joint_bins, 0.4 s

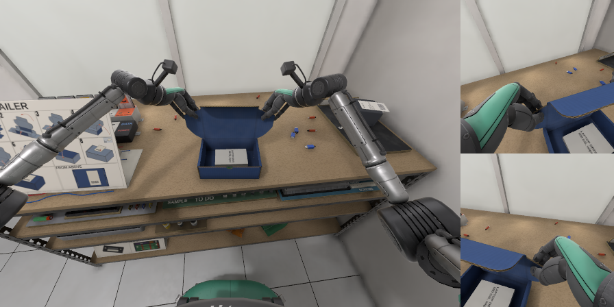R joints 46 28 -25 93 48 -71 40, 615 -117 999, 3 54 -84, 100 -4 1, 0, tips 15 39 124, 21 52 125, 4 51 125, -12 51 122, -28 49 109. L joints 60 44 -49 93 63 -57 49, 614 122 1003, 2 -53 -85, -100 -2 -2, 0, tips 15 -39 124, 22 -53 125, 4 -52 125, -12 -51 122, -28 -49 109. Torso joints 280. Base. Head 0 42. Camera 122 0 1334, 68 0 -73, 0 -100 0

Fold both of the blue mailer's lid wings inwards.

127 128 128 131 122 126 137 0 128 128 128 128 128 128 128 128 128 128 127 127 128 128 128 128 128 128 131 121 125 140 0 128 128 128 128 128 128 128 128 128 128 128 128 128 128 128 128 128 128 128 128 128
